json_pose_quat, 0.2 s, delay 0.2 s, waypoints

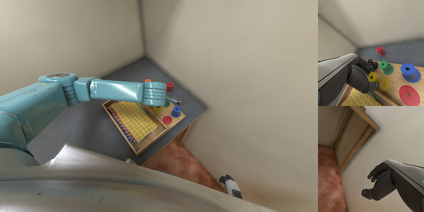R 201 -268 663, 10 0 -100, 100 0 10, 34, tips 15 22 125, 21 71 125, 4 71 126. L 448 115 870, 0 0 -100, -94 -35 0, 27, tips 16 -26 124, 21 -68 126, 4 -67 125. Base. Camera 129 19 1365, 51 15 -85, 27 -96 0
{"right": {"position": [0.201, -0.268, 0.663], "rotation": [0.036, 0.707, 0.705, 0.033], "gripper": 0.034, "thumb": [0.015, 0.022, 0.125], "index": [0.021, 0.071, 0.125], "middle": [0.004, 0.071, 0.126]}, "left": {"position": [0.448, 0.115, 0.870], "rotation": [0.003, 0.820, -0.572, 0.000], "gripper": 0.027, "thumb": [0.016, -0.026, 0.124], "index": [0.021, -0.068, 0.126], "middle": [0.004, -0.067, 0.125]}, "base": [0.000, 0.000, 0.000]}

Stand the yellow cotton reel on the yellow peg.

{"right": {"rotation": [0.032, 0.708, 0.705, 0.035], "thumb": [0.016, 0.022, 0.125], "middle": [0.004, 0.071, 0.125]}, "left": {"position": [0.449, 0.116, 0.865], "gripper": 0.012, "thumb": [0.017, -0.036, 0.122], "index": [0.021, -0.061, 0.123], "middle": [0.005, -0.064, 0.124]}}
